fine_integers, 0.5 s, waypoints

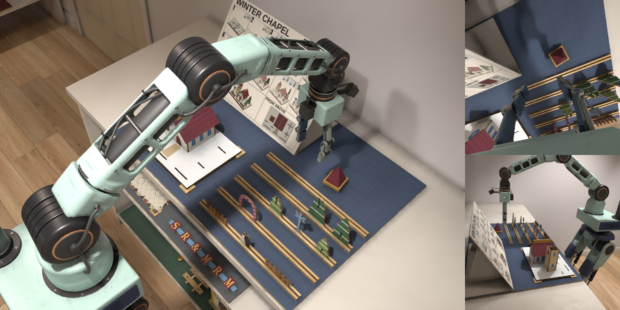R 655 -58 958, -1 0 -100, -12 -99 0, 72. Base. Camera -45 -543 1914, 42 48 -77, 75 -66 0
65482,-5836,95848,31336,-1936,-148,7170,0,0,0

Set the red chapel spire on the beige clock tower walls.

69064,-13124,93742,31290,2849,-35,7170,-13,10,-1
